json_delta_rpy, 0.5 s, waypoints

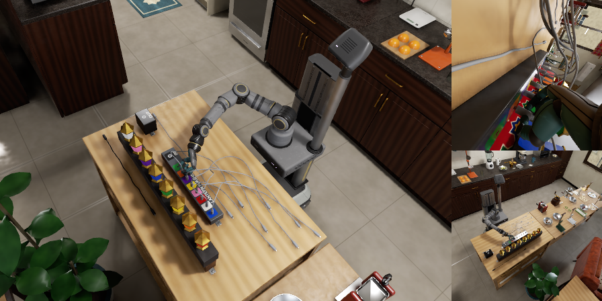R 653 -40 61, 89 -8 -44, 8 100 -1, 1, tips 14 29 89, 15 48 91, 6 38 53. Base. Camera 1064 779 1444, -38 -46 -80, -82 58 5

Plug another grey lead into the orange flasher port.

{"arm": {"position": {"x": -0.5, "y": -1.9, "z": -0.1}, "rotation": {"roll": -0.1, "pitch": 0.2, "yaw": 0.1}, "grip": 0.00, "thumb": {"thumb_x": 2.0, "thumb_y": 8.0, "thumb_z": -3.5}, "index": {"index_x": 2.0, "index_y": -9.0, "index_z": -4.5}, "middle": {"middle_x": 0.0, "middle_y": -0.8, "middle_z": 0.9}}, "base": {"forward": -0.1, "left": 0.0, "turn_left": 0.0}}
